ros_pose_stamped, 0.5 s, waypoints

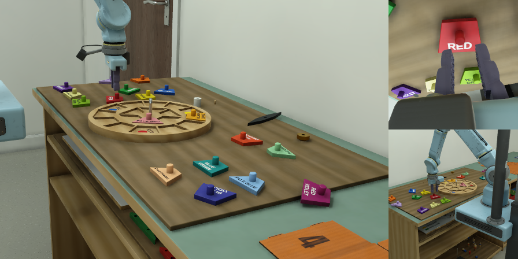R 476 97 820, 0 0 -100, -18 -98 0, 25. Base. Camera -7 -1178 1126, 49 82 -31, 86 -50 4
pose: {position: {x: 0.4761, y: 0.0973, z: 0.8199}, orientation: {x: -0.996, y: 0.091, z: -0.002, w: 0.001}}
gripper: {position: 0.0253}
base: {forward: 0.0000, left: 0.0000, turn_left: 0.000}

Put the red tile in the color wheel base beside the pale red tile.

pose: {position: {x: 0.4811, y: 0.0948, z: 0.7993}, orientation: {x: -0.996, y: 0.091, z: -0.002, w: 0.001}}
